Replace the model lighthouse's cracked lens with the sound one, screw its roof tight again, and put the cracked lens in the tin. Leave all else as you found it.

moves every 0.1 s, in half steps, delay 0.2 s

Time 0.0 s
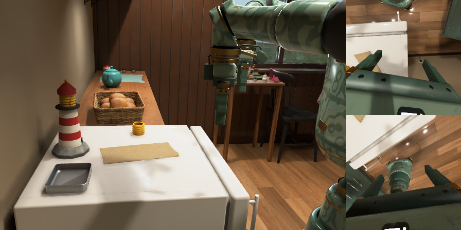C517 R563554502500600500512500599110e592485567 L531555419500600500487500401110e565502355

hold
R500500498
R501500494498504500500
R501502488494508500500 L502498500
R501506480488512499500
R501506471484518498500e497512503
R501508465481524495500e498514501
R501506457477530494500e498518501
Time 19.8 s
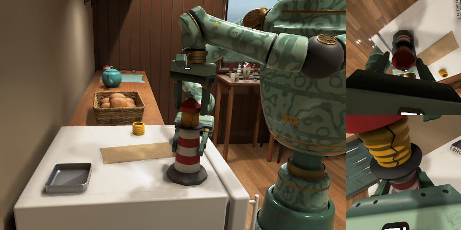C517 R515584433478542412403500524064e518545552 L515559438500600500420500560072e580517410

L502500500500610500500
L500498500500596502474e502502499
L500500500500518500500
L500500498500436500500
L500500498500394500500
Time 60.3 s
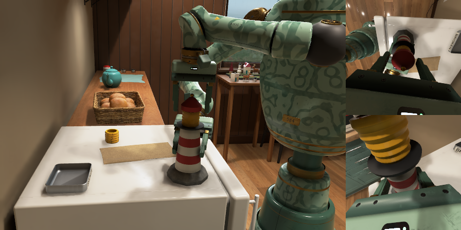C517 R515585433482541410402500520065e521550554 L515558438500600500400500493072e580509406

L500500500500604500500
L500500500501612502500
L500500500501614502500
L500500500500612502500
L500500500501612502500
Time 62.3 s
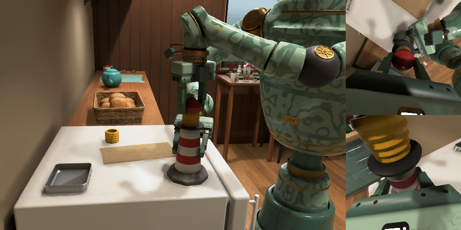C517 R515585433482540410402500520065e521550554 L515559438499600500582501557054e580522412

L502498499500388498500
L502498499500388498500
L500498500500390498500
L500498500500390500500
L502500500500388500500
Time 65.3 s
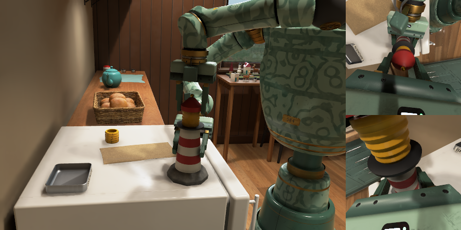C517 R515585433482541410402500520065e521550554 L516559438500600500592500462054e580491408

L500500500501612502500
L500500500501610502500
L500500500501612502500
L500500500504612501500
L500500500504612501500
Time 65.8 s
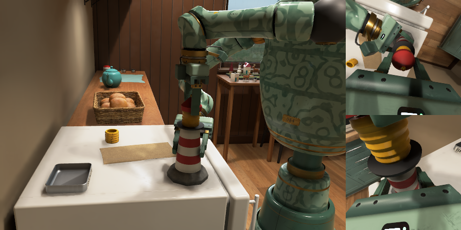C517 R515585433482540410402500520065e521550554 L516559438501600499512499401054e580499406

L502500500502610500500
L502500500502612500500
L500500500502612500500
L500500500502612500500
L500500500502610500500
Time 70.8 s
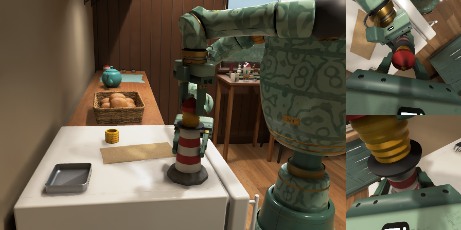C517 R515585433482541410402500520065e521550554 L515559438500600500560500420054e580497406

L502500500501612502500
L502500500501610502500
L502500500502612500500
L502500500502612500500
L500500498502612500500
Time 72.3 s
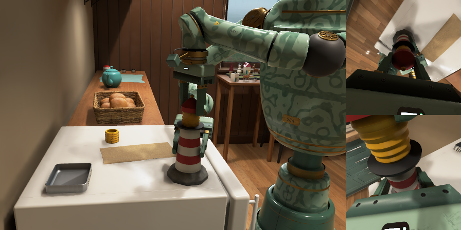C517 R515585433482540410402500520065e521550554 L516559438501600500440501580054e580516409

L500500500503592503500
L500500500504572501500
L500500502504560501500
L500500502504550501500
L500500502504542501500
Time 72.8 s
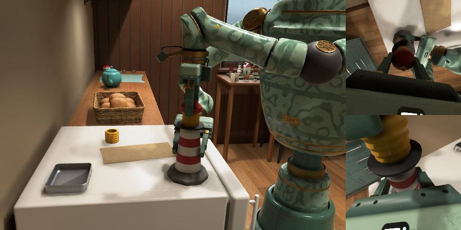C517 R515585433482540410402500520065e521550554 L516559438500600499535501594054e580520411

L500500502502538500500
L500500502502536500500
L500500500502536499500
L500500500502536499500
L500500502502536500500
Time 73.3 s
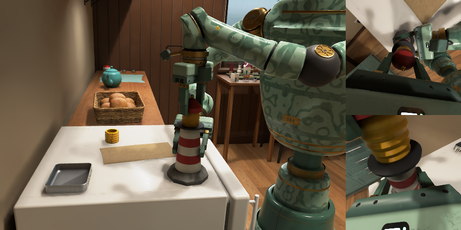C517 R515585433482540410402500520065e521550554 L516559438500600499569501572054e580522412

R500500500500500500500 L500500500500500500500
hold
hold
hold
hold
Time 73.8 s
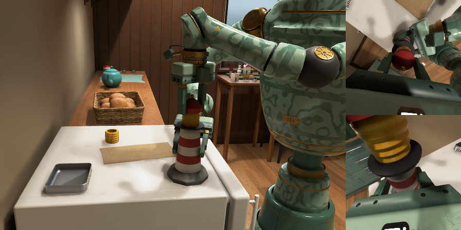C517 R515585433482540410402500519065e521549554 L515559438500600499580501561054e580523413

L500498498500496500526
hold
L500496498500496498500
L501490502
L501480502500498500507
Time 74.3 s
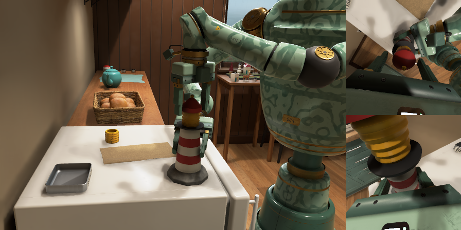C517 R515585433482541410402500520065e521550554 L515559438500600500579500562080e580523412

L502460500500496500500
R500498500 L503440497500492500503
R498488500 L505434495500478500500
R493476502500502498500 L510434492500462500500
R470464511498508500500 L515442491500446500500
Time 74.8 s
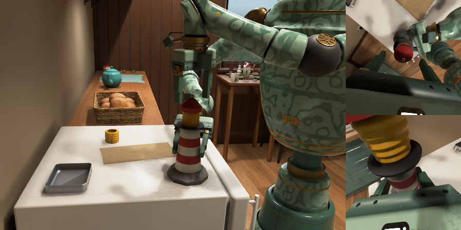C517 R515585433481541410402500520065e521550554 L516551438500600500576500564090e579517411

R447462522498512501500 L519450488500436500500
R421466535500518502500 L521456489500432498500
R401476541500522502500 L519460488500434498500
R394484545500524502500 L515472491500450500500
R394486545500524502500 L510482494500470500500
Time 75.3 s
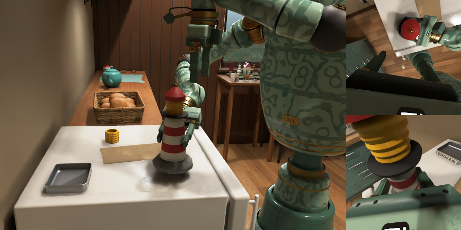C517 R501579438472541413405500531065e519545557 L520535435500600500530500595090e581502404

R395484545500526502500 L507490498500486500500
R395486545500526502500e492484506
R395488545500528500500e492486500
R395490545500530500500e493494494
R396492544500532502500e495502486
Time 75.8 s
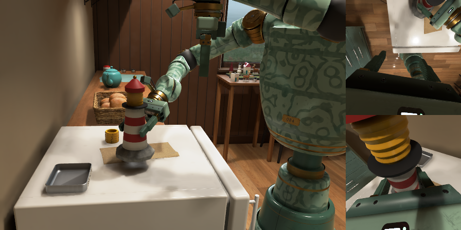C517 R471577450452541422415500552065e518540561 L521532434500600500510500600090e583497401

R394496545500534502500e495508478
R396498544500536502500e495510470
R398502544500538502500e494514459
R400504543500540502500e494516451
R405506542502540500500
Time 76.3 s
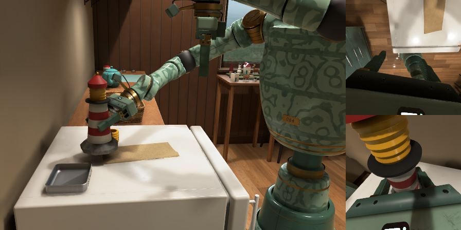C517 R441578461431541441435501576065e516541556 L521532434500600500510500599090e583497401

R421510535502534500500
R442514526500526502500
R467518514500518502500
R488518507
R500514502502502500500
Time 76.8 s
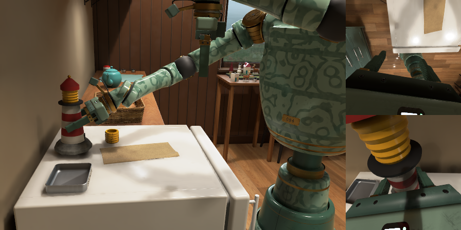C517 R418583470416541464461501592065e515545541 L521532434500600500510500599090e583497401

R504508501
hold
hold
hold
R504506499502500500525
R506504500
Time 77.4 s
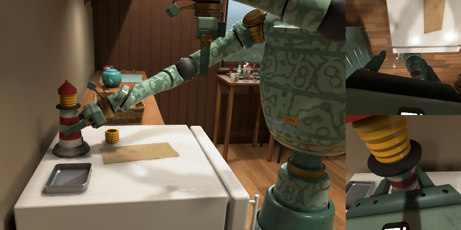C517 R417586470415541466463501593065e516546537 L521532434500600500510500599090e583497401

R510500502
R517494506502500500506
R536484513
R556474523500500500504
R572476533501502494500e517496581
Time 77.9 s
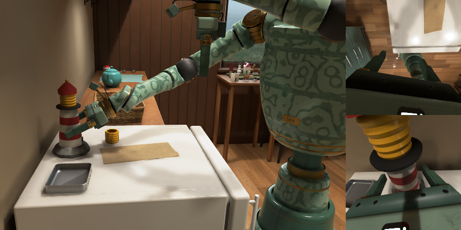C517 R419586471415541467463500593096e516547539 L521532434500600500510500599090e583497401

R582484544505504489496e516488583
R582506558508506477500e516482576
R585526571510508468491e517476572
R583536571510508468500e515472564
R580536566510508469500
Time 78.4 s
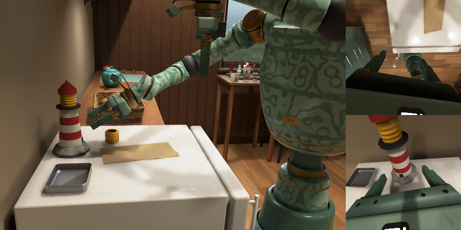C517 R438582481418549471466500594096e520545559 L522532434500600500510500599090e583497401

R562528549508506477500
R542516531505504487500
R519508515
R507504506501502496500
R502500500
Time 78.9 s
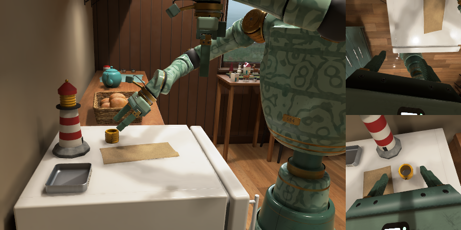C517 R456590496430568479471499596087e524540573 L522532434500600500510500599090e583497401

hold
hold
hold
R490512498500500502493
R479528495498500501483
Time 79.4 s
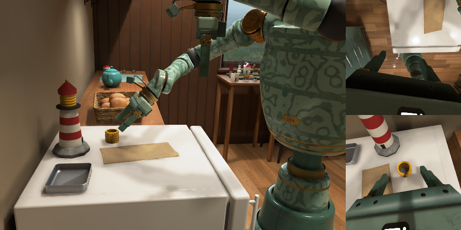C517 R457590497431570480472499596087e524539573 L522532434500600500510500599090e583497401

R469540492 L500500500
R465544493500500500496
R473538493
R483524496
R492510500
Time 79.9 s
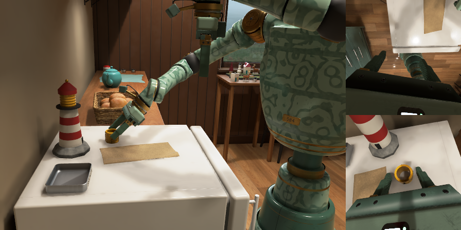C517 R449599495431569480472500596066e524544568 L521532434500600500510500599090e583497401

R498502500
hold
R502500500500500500477
hold
R500500500
hold
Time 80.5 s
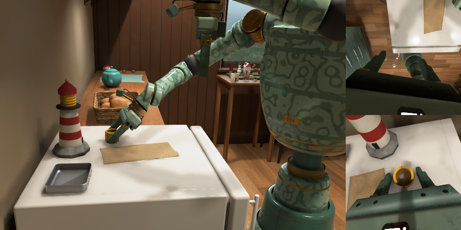C517 R447602494431569480472500596061e524546565 L521532434500600500510500599090e583497401

hold
R500498500500500500495
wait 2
R502486500
R500470502
R495456505500498500500
R490450506
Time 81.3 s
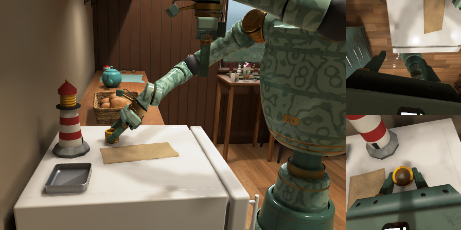C517 R447601494431569480472500596047e523545565 L521532434500600500510500599090e583497401

R488458507500498500500
R490472506
R495486503500498500500
hold
hold
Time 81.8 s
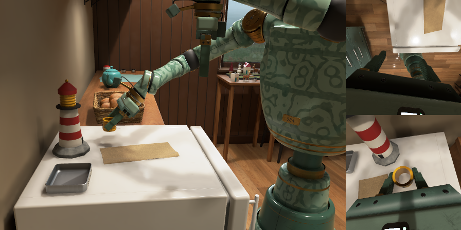C517 R445591496431569479471500596047e522540568 L521532434500600500510500599090e583497401

hold
B501502505
B504506518
B508513535
B510519550
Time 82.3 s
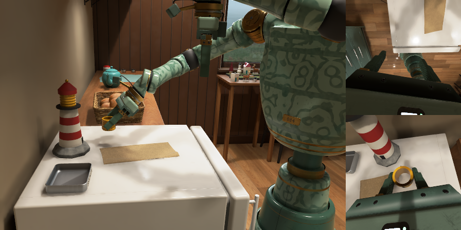C517 R445590494431569477469500595047e521540567 L522532433500600500509500600090e583497400

B512522559
B513523562
B512522557
B509518547
B506512532
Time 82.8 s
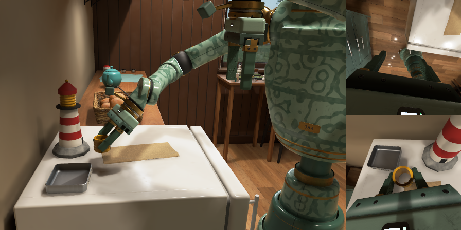C517 R449590450436569466452500588047e511540535 L536532403500600500491500600090e603497383

B503505514
hold
hold
hold
hold
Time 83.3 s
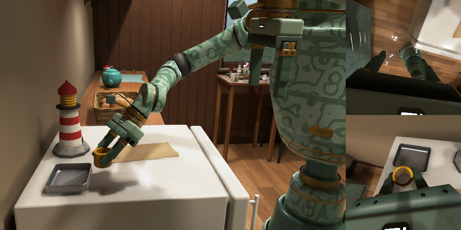C517 R455590427440569459444500583047e508540517 L546532389500600500481500598090e615497375

hold
hold
hold
R481492501500504500500
R458486502500510500500
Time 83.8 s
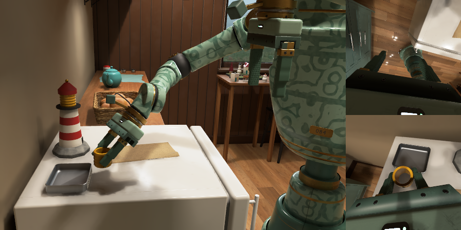C517 R455590426440569460444500583047e508540518 L547532389500600500481500598090e615497375

R440482499500512500500
R433482497500512500500
R448486495500510500500
R467490493500508500500
R486494497
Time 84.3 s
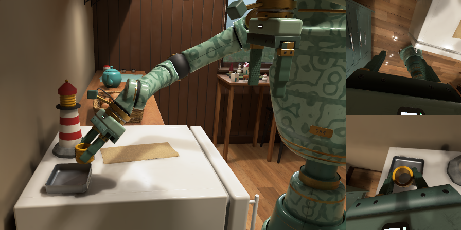C517 R442587426437570465451500587047e507540512 L546532389500600500481500598090e615497375

R496496499
hold
hold
hold
R493512496500500502500
R484526492
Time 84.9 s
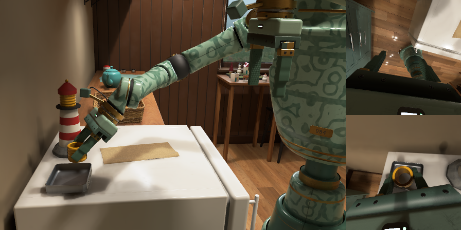C517 R439586425436570467454500589047e506540508 L547532389500600500481500598090e615497375

R480536489
R480542489
R487544493
R493540496
R496526499
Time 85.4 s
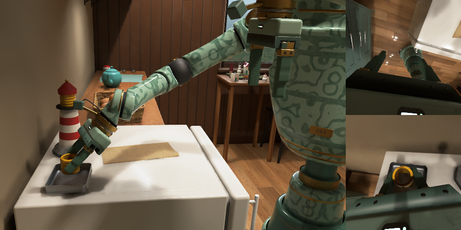C517 R434595422436569466454500589047e508543502 L547532389500600500481500598090e615497375

R500514500
R502506500
hold
hold
R501498502500498500517
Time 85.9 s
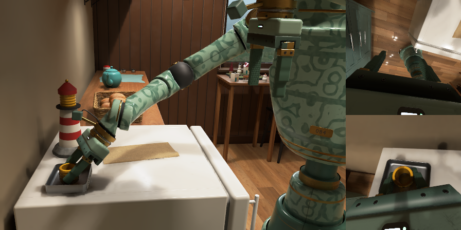C517 R433601422436569466454500589047e509545498 L547532389500600500481500598090e615497375

R501496502
R503488503
R508478502
R511454505
R515432508500502500516
R514418510e483468533
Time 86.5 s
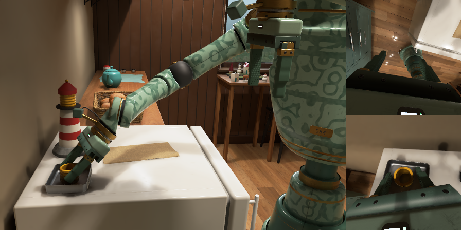C517 R434598422436569466453500588064e509544500 L547532389500600500481500598090e615497375

R508416508500500500505e482464529
R505432505
R501456502
R500478502
hold
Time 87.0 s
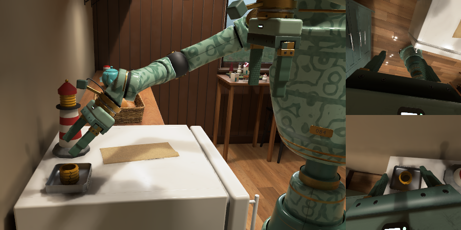C517 R437579424436569466453500588085e505537508 L547532389500600500481500598090e615497375

hold
hold
hold
hold
hold
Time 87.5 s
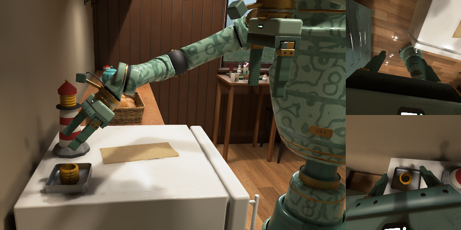C517 R437576425436569466453500588085e504536508 L547532389500600500481500598090e615497375

R502498500
hold
hold
hold
hold
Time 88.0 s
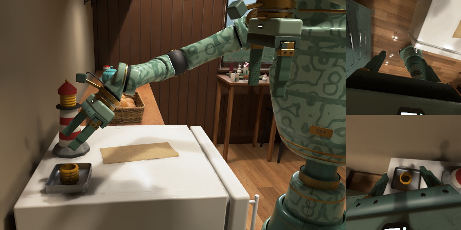C517 R437576424436569466453500588085e504536508 L547532389500600500481500598090e615497375

done
